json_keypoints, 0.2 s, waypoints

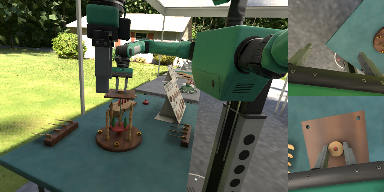R 544 -118 288, 4 34 -94, 99 -12 0, 33. L 589 369 450, 0 0 -100, 0 -100 0, 110. Base. Camera 564 685 515, -17 -94 -30, -98 15 8
{"right": {"points": [539.6, -158.2, 400.8, 517.8, -114.5, 288.0, 570.6, -120.8, 287.9]}, "left": {"points": [588.9, 369.5, 569.8, 588.6, 304.4, 449.8, 588.6, 434.4, 449.8]}, "base": [0.0, 0.0, 0.000]}

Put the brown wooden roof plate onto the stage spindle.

{"right": {"points": [540.7, -154.2, 384.9, 534.7, -112.6, 272.0, 555.0, -114.8, 272.0]}, "left": {"points": [589.0, 369.3, 570.1, 588.9, 304.3, 450.1, 588.8, 434.3, 450.1]}}
